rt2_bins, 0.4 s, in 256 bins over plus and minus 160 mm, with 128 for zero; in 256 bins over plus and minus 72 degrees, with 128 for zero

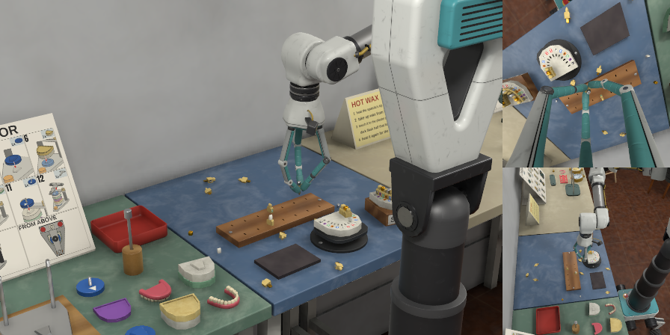R 454 -96 114, 3 -1 -100, 84 55 2, 6, tips 0 -3 198, 11 4 200, -12 5 200. Base. Camera -753 879 869, 74 -52 -42, -58 -82 -1

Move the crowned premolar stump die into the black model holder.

0 87 94 126 130 127 71 255 128 127 128 128 128 128 128 128 128 128 128 128
